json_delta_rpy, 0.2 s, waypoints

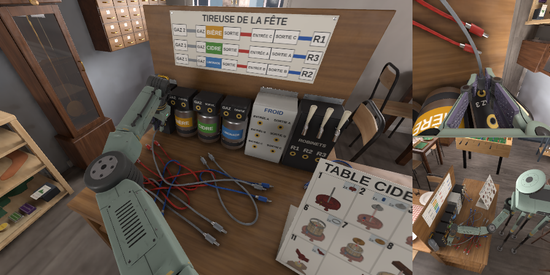R 783 499 75, 20 30 -93, 1 95 31, 15. Base. Camera 235 33 561, 72 30 -63, 38 -92 0

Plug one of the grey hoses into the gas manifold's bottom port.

{"arm": {"position": {"x": 12.6, "y": 0.9, "z": 0.0}, "rotation": {"roll": -0.3, "pitch": -0.3, "yaw": 0.5}, "grip": 0.00}, "base": {"forward": -0.3, "left": 0.3, "turn_left": 0.0}}
